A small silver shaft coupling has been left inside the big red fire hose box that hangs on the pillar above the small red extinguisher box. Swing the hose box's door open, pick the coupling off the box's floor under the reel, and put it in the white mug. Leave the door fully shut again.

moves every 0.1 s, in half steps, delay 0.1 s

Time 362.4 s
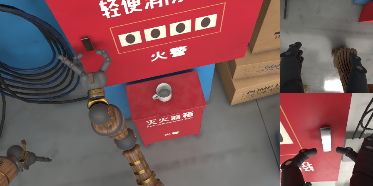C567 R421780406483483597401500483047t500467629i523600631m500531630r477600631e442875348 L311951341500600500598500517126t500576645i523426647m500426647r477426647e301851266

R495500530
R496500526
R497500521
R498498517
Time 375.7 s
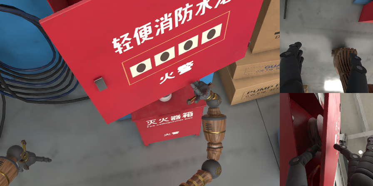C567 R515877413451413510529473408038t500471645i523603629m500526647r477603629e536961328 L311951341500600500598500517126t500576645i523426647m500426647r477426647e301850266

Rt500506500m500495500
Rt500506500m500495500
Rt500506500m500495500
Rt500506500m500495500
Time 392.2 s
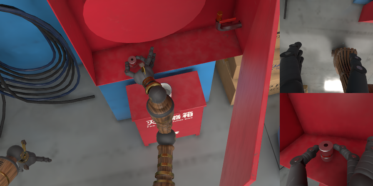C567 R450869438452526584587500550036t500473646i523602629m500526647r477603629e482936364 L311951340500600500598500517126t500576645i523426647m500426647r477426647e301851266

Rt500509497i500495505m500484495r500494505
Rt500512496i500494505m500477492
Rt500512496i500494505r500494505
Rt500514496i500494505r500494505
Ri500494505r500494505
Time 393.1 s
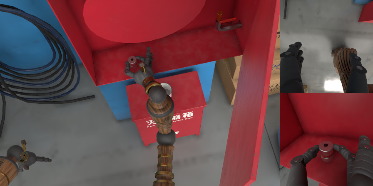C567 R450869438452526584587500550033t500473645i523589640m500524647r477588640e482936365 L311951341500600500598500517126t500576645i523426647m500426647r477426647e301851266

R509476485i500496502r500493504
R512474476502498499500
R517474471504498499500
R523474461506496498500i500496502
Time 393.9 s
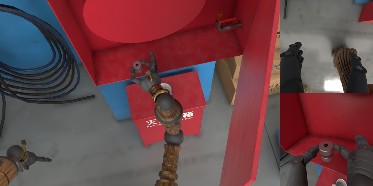C567 R460860422448518583584491554033t500473645i523581644m500524647r477580644e501934362 L311951341500600500598500517126t500576645i523426647m500426647r477426647e301851266

R547544428515482478500
R542568438506484476500
R536584447498486476500i500498501r500499501
R529592459492484475500
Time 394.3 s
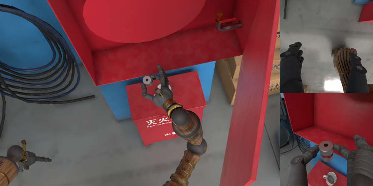C567 R469870407442520579574473561033t500473645i523579645m500524647r477578644e530941345 L311951341500600500598500517126t500576645i523426647m500426647r477426647e301851266

R525598471488484476500
R523600484484484479500
R518602497481486484500
R516602512480486493500
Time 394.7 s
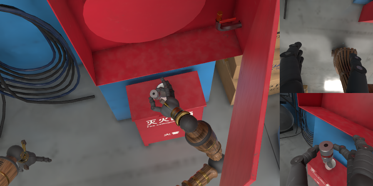C567 R474892402438537569562468572033t500473645i523577645m500524647r477578645e548941326 L311951340500600500598500517126t500576645i523426647m500426647r477426647e301851266

R513602528477488500500
R514598538478490504500
R516596545481492507500
R517592551482496511500
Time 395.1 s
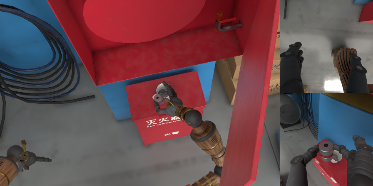C567 R477915408432547557555481581033t500473645i523577645m500524647r477577645e549947321 L311951341500600500598500517126t500576645i523426647m500426647r477426647e301850266

R518588555485496512500
R516586560488496511500
R514580562491496513500
R508568564495496512500
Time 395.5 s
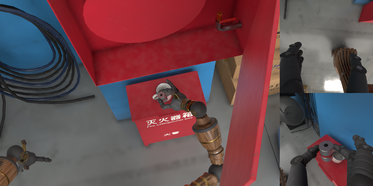C567 R481934421426545550553495584033t500473645i523577645m500524647r477577645e540959325 L311951341500600500598500517126t500576645i523426647m500426647r477426647e301851266

R502554562499496513500
R492538558501496510500
R488526549502496508500
R491512527
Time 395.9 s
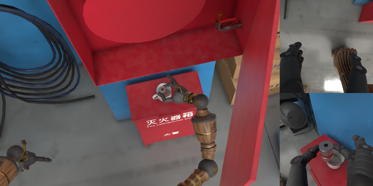C567 R480945434420539546550500587033t500473645i523577645m500524647r477577645e528965333 L311951341500600500598500517126t500576645i523426647m500426647r477426647e301851266

R498502507502500501500
hold
R501498498500502500500
hold
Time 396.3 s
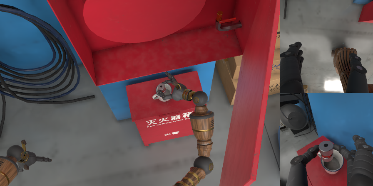C567 R480946436419537546550500587033t500473645i523577645m500524647r477577645e527965333 L311951340500600500598500517126t500576645i523426647m500426647r477426647e301851266

hold
R509512510
R518526520
R515536517
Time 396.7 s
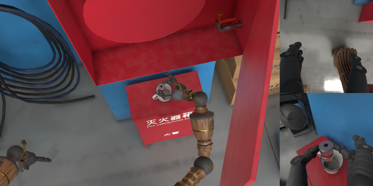C567 R481948438420538546550500587033t500473645i523577645m500524647r477577645e526965334 L311951340500600500598500517126t500576645i523426647m500426647r477426647e301851266

R506538507
R501536502
R500532500
R500530500
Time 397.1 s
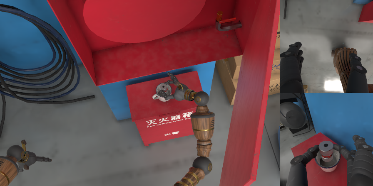C567 R482957439420537546550500587033t500473645i523577645m500524647r477577645e526968333 L311951341500600500598500517126t500576645i523426647m500426647r477426647e301850266

R502526499
R502514499
hold
R499498498
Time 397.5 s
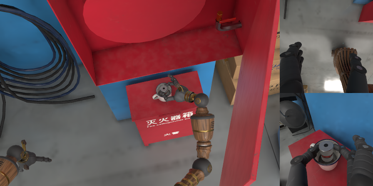C567 R482961439420538546550500587033t500473645i523577645m500524647r477577645e525969332 L311951341500600500598500517126t500576645i523426647m500426647r477426647e301850266

hold
Rt500511497m500484495
Rt500504499m500494499
Rt500499500m500501500
Rt500498500m500502500
Rt500496500m500503500
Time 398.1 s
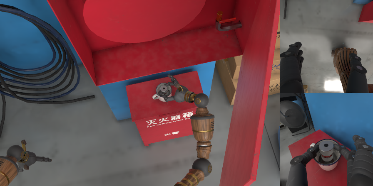C567 R482961439420538546550500587037t500472645i523577645m500526647r477577645e525969332 L311951341500600500598500517126t500576645i523426647m500426647r477426647e301850266

Rt500496500m500503500
R500500500t500497500i500510495m500503500r500510495
Ri500516491r500515491
Ri500516491r500519488
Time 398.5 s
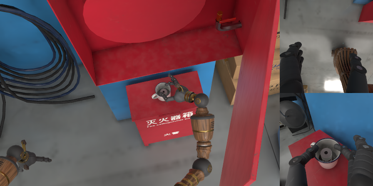C567 R482961439420538546550500587043t500469645i523585642m500529647r477585642e525969332 L311951341500600500598500517126t500576645i523426647m500426647r477426647e301850266

Ri500513491
Ri500511492r500510493
Ri500508493r500507495
hold
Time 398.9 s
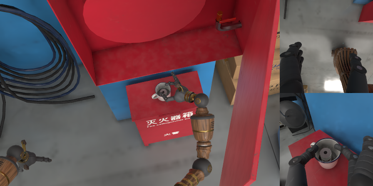C567 R482961439420538546550500587043t500469645i523600632m500530647r477600631e525969332 L311951341500600500598500517126t500576645i523426647m500426647r477426647e301851266

Rr500502498
hold
R500496500t500505500m500495500
R500480500t500513500m500487500
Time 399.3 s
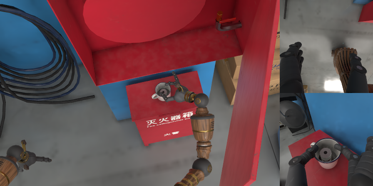C567 R482961439420538546550500587042t500469645i523602629m500529647r477600632e525969332 L311951341500600500598500517126t500576645i523426647m500426647r477426647e301851266

R498464499m500487500
R499456498t500513500m500486500
R505456495497498503500t500502499m500496499
R517454487492498510500t500507498i500498502m500490497r500501499
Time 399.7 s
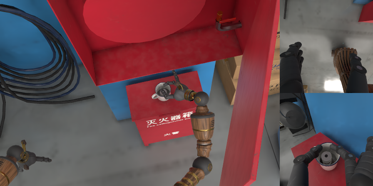C567 R482953439419537546550501587015t500482645i523602629m500515647r477600632e526966334 L311951341500600500598500517126t500576645i523426647m500426647r477426647e301850266

R531456477488498516500t500506500i500501500m500496500r500503497
R550460468483496521500t500504500m500497500r500503497
R563460463480494526500t500503501m500500501
R570462459478494528500t500503499i500499501m500494498r500503498
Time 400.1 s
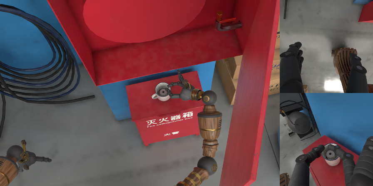C567 R492943432413530539546519587007t500486645i523602630m500511646r477599632e534960331 L311951341500600500598500517126t500576645i523426647m500426647r477426647e301851266

R574460458478494528500t500502500i500501499m500500501r500503497
R575456456481492530500t500501500m500501500r500504497
R575450454481490530500r500502498
R574448452483490529500
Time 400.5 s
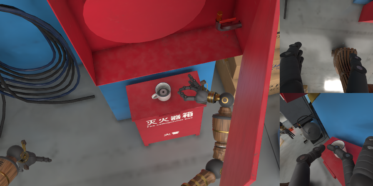C567 R509933423406515531534541584004t500488645i523601630m500510646r477603629e543953326 L311951340500600500598500517126t500576645i523426647m500426647r477426647e301851266

R571448448485490531500
R569448447485488531500r500502498
R567450449483488531500
R568452451483488531500
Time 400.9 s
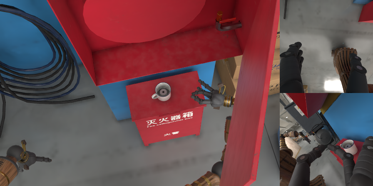C567 R524922411403496523517557580005t500488645i523601630m500511646r477600631e549946322 L311951340500600500598500517126t500576645i523426647m500426647r477426647e301850266

R568456451485488531500
R572456450485488531500
R576460451483488529500
R581462452483490529500
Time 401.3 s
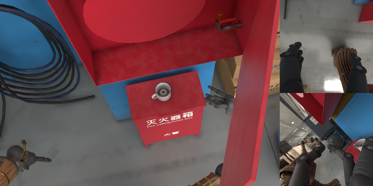C567 R540912400404477516496568573005t500488645i523601630m500511646r477600631e552942320 L311951341500600500598500517126t500576645i523426647m500426647r477426647e301851266

R581462454483494529500
R581460454483494529500r500503497
R582458456485494529500
R578454457487494528500
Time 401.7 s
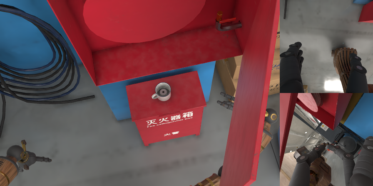C567 R559903390410459516477574563005t500488645i523601630m500511646r477600631e554937317 L311951340500600500598500517126t500576645i523426647m500426647r477426647e301851266

R574448460487494530500
R565440464490490532500
R552434470492486533500
R530428480497480530500
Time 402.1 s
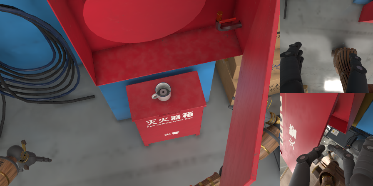C567 R573890383421440514456571555005t500488645i523601630m500511646r477600631e555933318 L311951340500600500598500517126t500576645i523426647m500426647r477426647e301851266

R511426487500478525500
R493432496503478520500
R481444499504478514500
R474464503500480508500
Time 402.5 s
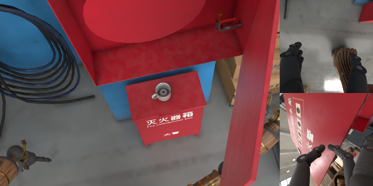C567 R573875380429429501438563546005t500488645i523601630m500511646r477600631e553932322 L311951340500600500598500517126t500576645i523426647m500426647r477426647e301850266

R470484506495486503500
R482496503
hold
R500500500500500500500
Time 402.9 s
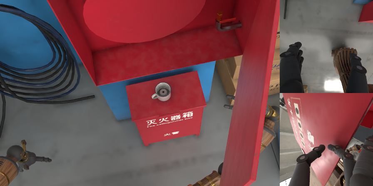C567 R569873381430428498434563541005t500488645i523601630m500511646r477600631e554934320 L311951340500600500598500517126t500576645i523426647m500426647r477426647e301850266

R498500501
hold
hold
R494500500498498501500
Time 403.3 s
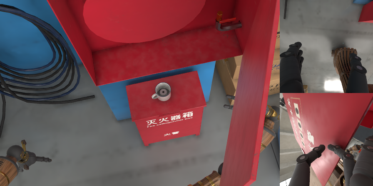C567 R569873381430428498434563541005t500488645i523601630m500511646r477600631e554934320 L311951340500600500598500517126t500576645i523426647m500426647r477426647e301851266

R484500502496496499500
R480498503496494499500
R476496504496492499500m500502501
R469498508494492500500
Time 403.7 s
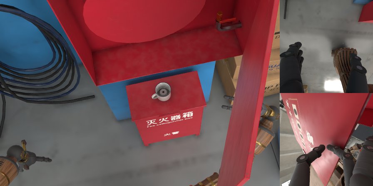C567 R565873382430428497432564536002t500488645i523601630m500508645r477600631e555935317 L311951341500600500598500517126t500576645i523426647m500426647r477426647e301850266

R465498509491492498500m500504502
R465498509489492499500
R466498511490492501500m500505502
R464500511490492501500m500503501
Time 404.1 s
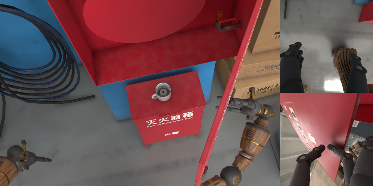C567 R558873384430429498431567527006t500488645i523601630m500511647r477600631e556936314 L311951340500600500598500517126t500576645i523426647m500426647r477426647e301850266

R466500513489494499500m500500499
R467500515489494499500m500499499
R467498515492496500500
R467500517492498500500
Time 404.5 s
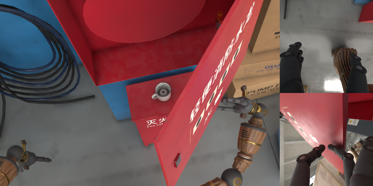C567 R550873387430429500430569519006t500488645i523601630m500511647r477600631e557937312 L311951340500600500598500517126t500576645i523426647m500426647r477426647e301850266

R470500518492498500500
R470498518492498500500
R470500518492498502500
R470500520492500502500
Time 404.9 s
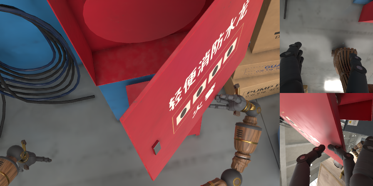C567 R544873391430428503429569514005t500488645i523601630m500510646r477600631e556939312 L311951341500600500598500517126t500576645i523426647m500426647r477426647e301850266

R471500522492502502500
R471498524494502502500
R471498524494502502500m500501501
R473500524495504503500
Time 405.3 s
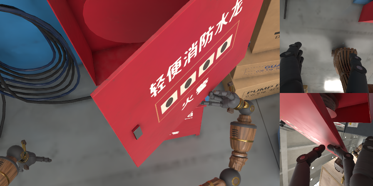C567 R537873397432427508428569511005t500488645i523601630m500510646r477600631e555942314 L311951341500600500598500517126t500576645i523426647m500426647r477426647e301850266

R473500524497504503500
R475500525497504503500
R477500524497504503500
R479500524497504503500
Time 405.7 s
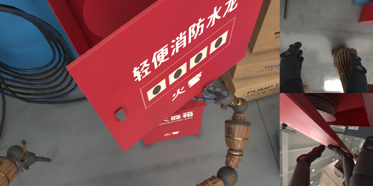C567 R532873402434426511427567511005t500488645i523601630m500511647r477600631e552945317 L311951341500600500598500517126t500576645i523426647m500426647r477426647e301850266

R481498523497504503500
R481500523497504503500
R481500523497504505500
R483498523497504505500
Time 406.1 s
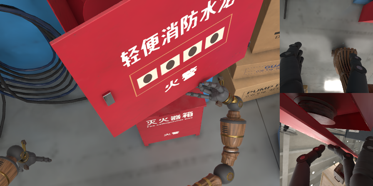C567 R528873408436424515425565512005t500488645i523601630m500511647r477600631e548949321 L311951341500600500598500517126t500576645i523426647m500426647r477426647e301850266

R485500522497504503500
R487500522499504502500
R487500522499504504500
R487500522497504505500
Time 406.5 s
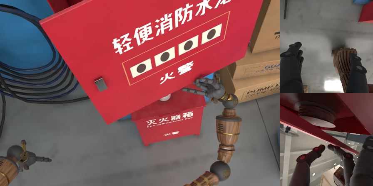C567 R525873413439423518424563513005t500488645i523601630m500511647r477600631e545951325 L311951341500600500598500517126t500576645i523426647m500426647r477426647e301850266

R489498521499504504500
R491498521499504504500
R491500521499504504500
R490500519499502504500
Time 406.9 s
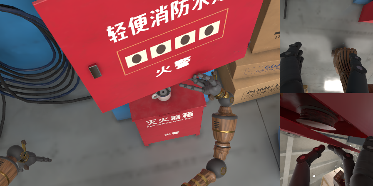C567 R522873417442421520422561515005t500488645i523601630m500511647r477600631e541953328 L311951341500600500598500517126t500576645i523426647m500426647r477426647e301850266

R492500517499502504500
R492500517
R494498516499502502500
R494500516499502504500
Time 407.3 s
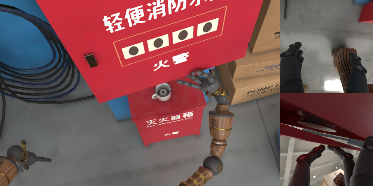C567 R521873421444420521421559515005t500488645i523601630m500511647r477600631e537954332 L311951341500600500598500517126t500576645i523426647m500426647r477426647e301850266

R495500514499502504500
R495500514499500504500
R495498514
R495500514499502502500
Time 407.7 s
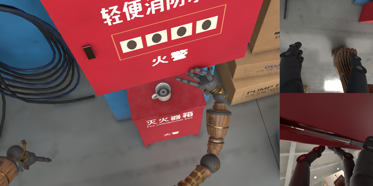C567 R520873425447418522419557516005t500488645i523601630m500511647r477600631e534955335 L311951341500600500598500517126t500576645i523426647m500426647r477426647e301850266

R497500511499502504500
R499498511
R498498509
R497500505
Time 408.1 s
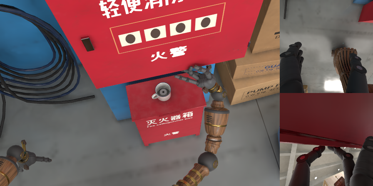C567 R519873427448417522418555516005t500488645i523601630m500511647r477600631e532955337 L311951341500600500598500517126t500576645i523426647m500426647r477426647e301850266

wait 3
Rm500500499
hold
R501500502501500502500
hold
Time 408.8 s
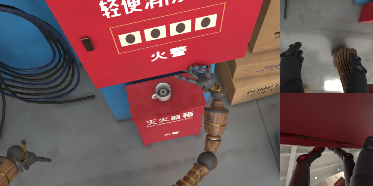C567 R519873427449417522418555516004t500488645i523601630m500510646r477600631e531955337 L311951340500600500598500517126t500576645i523426647m500426647r477426647e301850266

hold
R506502482t500495500m500506501
R508508461t500487500m500517501
R509516448t500479500m500523500
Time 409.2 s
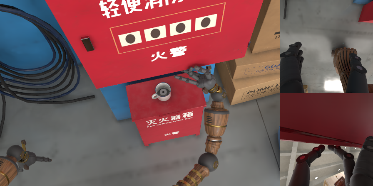C567 R520874424449417523418555516014t500484645i523601630m500515647r477600631e535956332 L311951341500600500598500517126t500576645i523426647m500426647r477426647e301851266

R510522444t500474500m500526500
R509530446t500477500m500520500
R507536449
R508540450
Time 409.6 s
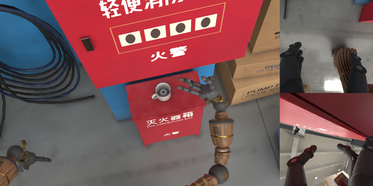C567 R522881412449417523418555516064t500459645i523601630m500541647r477600631e547956317 L311951341500600500598500517126t500576645i523426647m500426647r477426647e301851266

R507542455
R506540461
R506536467
R503532472
